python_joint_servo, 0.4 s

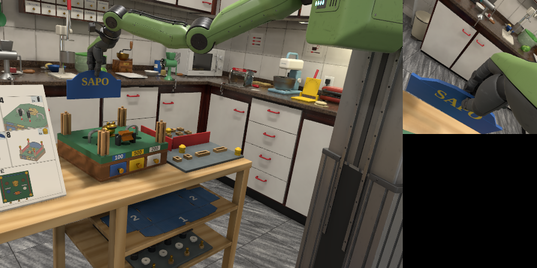R joints 45 37 50 -71 42, 596 -595 1074, 0 -4 -100, 44 -90 3, 0, tips 16 39 124, 24 54 125, 8 54 125, -10 36 63. Torso joints 871. Base. Camera 584 613 1225, -31 -91 -28, -95 29 12
arm.servo_j([0.780, 0.653, 0.869, -1.234, 0.737])
arm.gripper.move(0.000)
arm.move_thumb(0.016, 0.039, 0.124)
arm.move_index(0.024, 0.054, 0.125)
arm.move_middle(0.008, 0.054, 0.125)
arm.move_ring(-0.010, 0.036, 0.063)
torso.move(0.871)
base.move(0.000, 0.000, 0.000)

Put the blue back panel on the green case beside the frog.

arm.servo_j([0.770, 0.655, 0.889, -1.245, 0.744])
arm.move_thumb(0.018, 0.062, 0.114)
arm.move_index(0.021, 0.043, 0.121)
arm.move_middle(0.006, 0.043, 0.119)
base.move(-0.045, -0.002, 0.072)
